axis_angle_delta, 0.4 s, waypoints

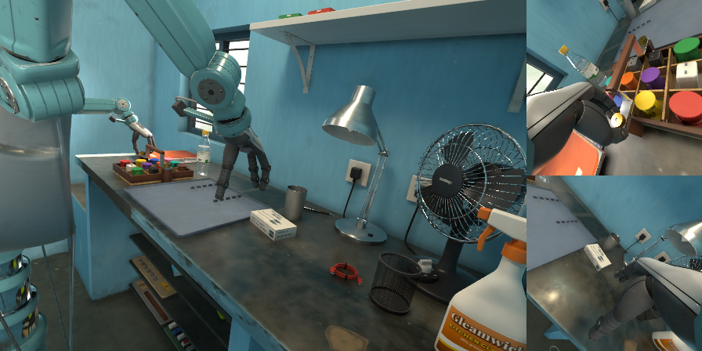R 302 -500 206, 0 0 -100, 100 0 0, 96, tips 15 -12 123, 21 106 124, 4 106 125. L 578 355 83, 0 0 -100, -66 75 0, 30, tips 16 -25 124, 21 -70 125, 4 -70 125. Base. Camera -102 -837 376, 79 56 -25, 60 -79 13

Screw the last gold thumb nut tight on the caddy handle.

right position: 0.0 0.0 0.0
left position: -0.2 -0.2 0.0; rotation: 0.00 0.00 1.00 39.7; gripper: 3.1; thumb: -0.1 0.1 0.0; index: 0.0 0.0 0.0; middle: 0.0 0.0 0.0
base: 0.0 0.0 0.0
